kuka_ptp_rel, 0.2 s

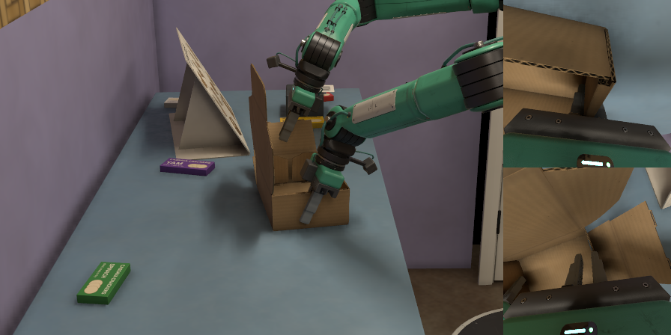R joints 82 30 -92 95 58 -80 81, 680 -118 131, 40 -8 -91, -21 -98 -1, 16. L joints 86 25 -114 89 60 -56 -102, 684 109 28, 42 -1 -91, 2 100 0, 9. Torso joints 633. Base. Camera 1005 1595 727, -13 -92 -36, -99 16 -4

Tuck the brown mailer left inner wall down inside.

R: PTP_REL {A1 0.62, A2 4.40, A3 1.26, A4 1.81, A5 1.18, A6 1.61, A7 -4.87}
L: GRIP(6.8)
